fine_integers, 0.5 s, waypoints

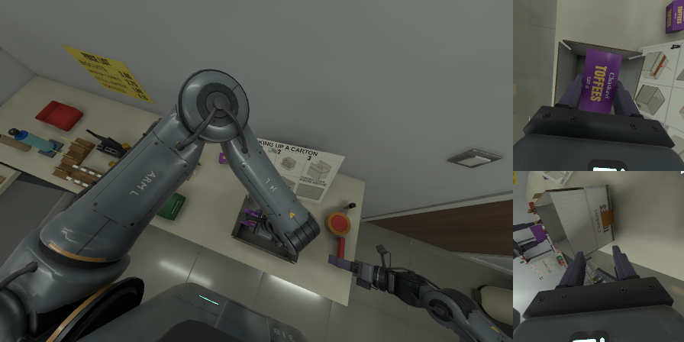R 236 -280 195, 0 76 -65, -1 -65 -76, 50. L 267 37 244, 1 34 -94, 100 -2 0, 54. Base. Camera 212 19 902, 34 12 -93, 34 -94 0
23560,-28024,19482,-22823,89,23,4997,26716,3734,24438,-20561,-20105,-3616,5413,0,0,0

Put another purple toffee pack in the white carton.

23588,-27989,19475,-22821,89,19,4997,26794,3741,14158,-20556,-20109,-3624,5136,8,2,0
